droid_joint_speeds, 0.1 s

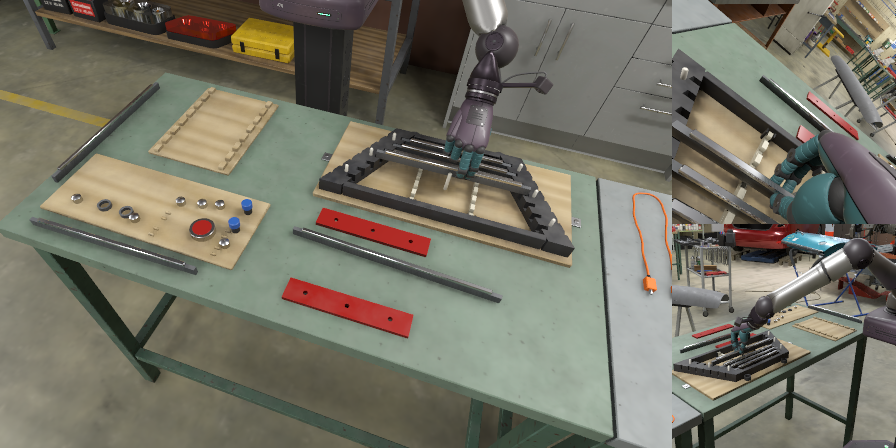R joints -80 66 -35 70 -9 33 76, 469 511 923, 5 -1 -100, 100 -1 5, 2, tips 15 39 124, 24 56 125, 6 57 125, -10 42 57, -20 38 57. Torso joints 761. Base. Camera 1174 442 1525, -61 -17 -77, -32 95 4

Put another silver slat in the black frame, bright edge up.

[0.00, 0.05, 0.00, -0.01, 0.01, -0.03, 0.03, 0.99, 0.000, 0.000, 0.000, 0.000, 0.000, 0.000, 0.000, 0.000, 0.000, 0.000, 0.000, 0.000, 0.000, 0.000, 0.000, 0.000, 0.000, 0.000, 0.00]
